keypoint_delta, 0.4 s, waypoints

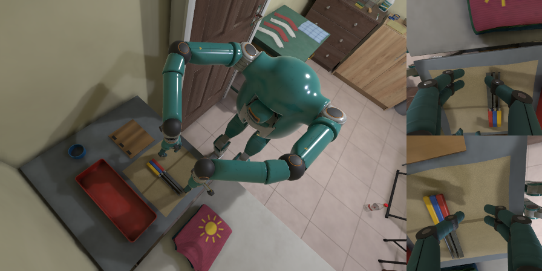R 12 862 371, 2 100 1, 76 -2 65, 35, tips 0 -27 145, 12 25 146, -12 25 146. L 132 846 213, 2 100 1, -78 2 -62, 36, tips 0 27 146, 12 -26 147, -12 -26 147. Base. Camera 924, 17 86 48, 98 -20 0

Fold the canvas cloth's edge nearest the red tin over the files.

R500500500497500497503500503t500499500i500500500m500500500 L490509513496501497503501503t500500500i500500500m500500500
